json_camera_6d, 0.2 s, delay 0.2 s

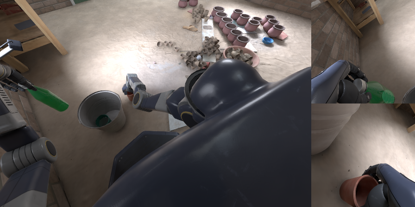R -226 -90 934, 23 43 87, -93 -16 33, 75, tips 15 3 124, 21 92 125, 4 93 126, -12 90 121, -27 90 109. L -550 -75 455, 0 48 88, 85 46 -26, 22, tips 16 -27 125, 22 -64 126, 4 -66 126, -12 -58 122, -28 -60 109. Camera 864, 0 -49 -87
{"right": {"position": [-0.226, -0.090, 0.934], "rotation": [-0.281, 0.888, -0.365, -0.931, -0.159, 0.330], "gripper": 0.075, "thumb": [0.015, 0.003, 0.124], "index": [0.021, 0.092, 0.125], "middle": [0.004, 0.093, 0.126], "ring": [-0.012, 0.090, 0.121], "little": [-0.027, 0.090, 0.109]}, "left": {"position": [-0.550, -0.075, 0.455], "rotation": [0.528, -0.744, 0.409, 0.849, 0.462, -0.255], "gripper": 0.022, "thumb": [0.016, -0.027, 0.125], "index": [0.022, -0.064, 0.126], "middle": [0.004, -0.066, 0.126], "ring": [-0.012, -0.058, 0.122], "little": [-0.028, -0.060, 0.109]}}

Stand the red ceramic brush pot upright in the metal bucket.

{"right": {"position": [-0.226, -0.096, 0.924], "rotation": [-0.281, 0.888, -0.365, -0.930, -0.158, 0.331], "gripper": 0.056, "thumb": [0.016, 0.036, 0.121], "index": [0.020, 0.072, 0.125], "middle": [0.005, 0.082, 0.124], "ring": [-0.012, 0.086, 0.121], "little": [-0.027, 0.088, 0.109]}, "left": {"position": [-0.549, -0.075, 0.455], "rotation": [0.528, -0.743, 0.410, 0.849, 0.463, -0.255], "gripper": 0.008, "thumb": [0.017, -0.042, 0.121], "index": [0.021, -0.055, 0.124], "middle": [0.005, -0.061, 0.124], "ring": [-0.012, -0.059, 0.122], "little": [-0.028, -0.061, 0.109]}}
